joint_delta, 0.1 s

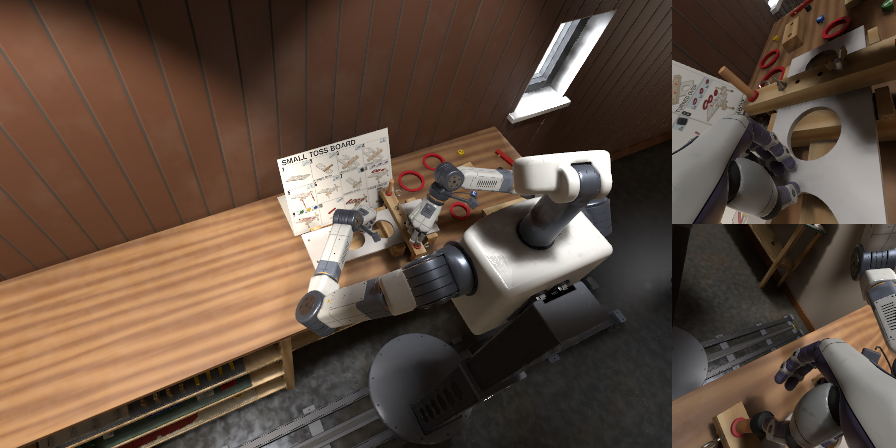R joints 45 29 -67 116 80 -77 -46, 327 8 189, 2 0 -100, -51 86 -1, 37, tips 15 20 124, 23 72 125, 6 72 125, -10 40 66, -22 39 60. L joints 21 39 -44 101 59 -49 -27, 481 115 78, 6 -9 -99, -49 86 -11, 14, tips 14 -32 124, 21 -61 126, 4 -61 125, -13 -62 122, -27 -64 109. Torso joints 831. Base. Camera -200 616 1362, 48 -27 -84, -40 -91 6

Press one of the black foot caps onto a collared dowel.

R492499495490494507489499t499501500i500500500m500500500r500500500l500501500 L497495497491504506494498t505498500i500500499m500500499l500500500 B500500500
